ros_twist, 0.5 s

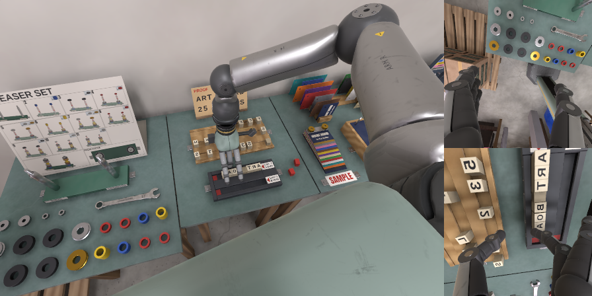R 462 -191 884, -8 1 -100, -98 17 8, 43, tips 0 -31 145, 23 102 130, 0 30 146, -23 102 130. L 347 444 1177, 0 0 -100, 0 -100 0, 126, tips 0 76 145, 23 -74 147, 0 -74 147, -23 -74 147. Base. Head -23 56. Camera 119 -27 1509, 51 -22 -83, -39 -92 0

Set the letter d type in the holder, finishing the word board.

right_twist: {linear: {x: 0.178, y: -0.108, z: -0.001}, angular: {x: 0.00, y: 0.00, z: 0.00}}
right_gripper: {position: 0.043}
right_thumb: {thumb_x: 0.000, thumb_y: 0.000, thumb_z: 0.000}
right_index: {index_x: 0.000, index_y: 0.000, index_z: 0.000}
right_middle: {middle_x: 0.000, middle_y: 0.000, middle_z: 0.000}
right_ring: {ring_x: 0.000, ring_y: 0.000, ring_z: 0.000}
left_twist: {linear: {x: 0.000, y: -0.001, z: 0.000}, angular: {x: 0.00, y: 0.00, z: 0.00}}
left_gripper: {position: 0.126}
left_thumb: {thumb_x: 0.000, thumb_y: 0.000, thumb_z: 0.000}
left_index: {index_x: 0.000, index_y: 0.000, index_z: 0.000}
left_middle: {middle_x: 0.000, middle_y: 0.000, middle_z: 0.000}
left_ring: {ring_x: 0.000, ring_y: 0.000, ring_z: 0.000}
cmd_vel: {linear: {x: 0.000, y: 0.000}, angular: {z: 0.000}}
head: {pan: 0.00, tilt: 0.00}
